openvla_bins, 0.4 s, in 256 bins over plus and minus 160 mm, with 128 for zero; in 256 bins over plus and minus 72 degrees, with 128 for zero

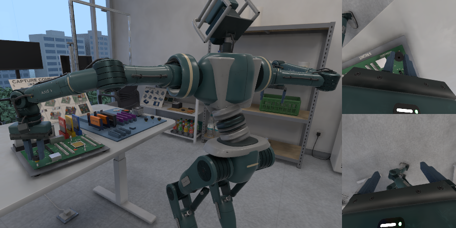R 635 -91 1242, -4 96 29, 77 21 -60, 110. L -475 147 695, -3 96 29, -98 2 -19, 24. Base. Camera 413, 3 -96 -28

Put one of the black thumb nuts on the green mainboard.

128 128 128 128 128 128 255 128 134 130 128 132 129 0 128 128 128
